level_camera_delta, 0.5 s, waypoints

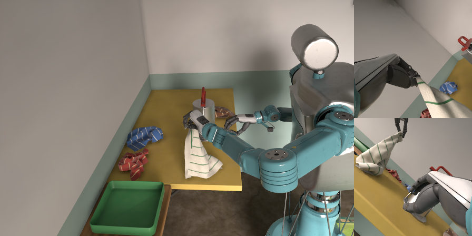R 212 803 1263, -67 74 -3, -74 -67 -4, 37, tips 15 21 124, 21 73 125, 4 73 125. L -1 607 1035, -48 62 63, 38 79 -49, 0, tips 15 -40 125, 24 -48 125, 4 -47 125. Base. Camera 865, -4 48 87, 100 8 0

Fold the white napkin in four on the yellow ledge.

R501477500500500500501t499500500i500500500m500500500 L501476500501500501500t502481493i496512495m501505497 B500500500
